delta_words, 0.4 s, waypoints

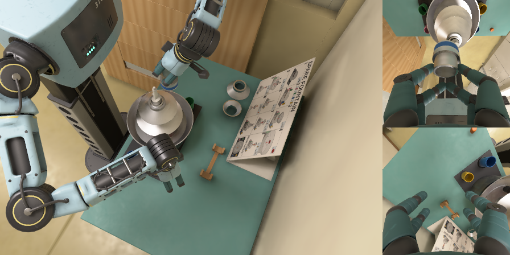R -59 902 245, 0 100 1, -47 -1 88, 68, tips 19 -42 131, 19 42 131, -19 42 131, -19 -42 131. L -68 710 500, -44 87 22, -44 1 -90, 37, tips 19 26 130, 19 -28 131, -19 -6 126, -19 7 125. Base. Camera 1143, 1 91 41, 100 -1 0

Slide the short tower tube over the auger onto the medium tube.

R left 1 down 1 near 1 tipaway 0 close 1t500500500i500500500m500500500r500500500 L left 48 down 28 near 11 ccw 1 close 15t500484495i500527492m500504498r500497499 B500500500
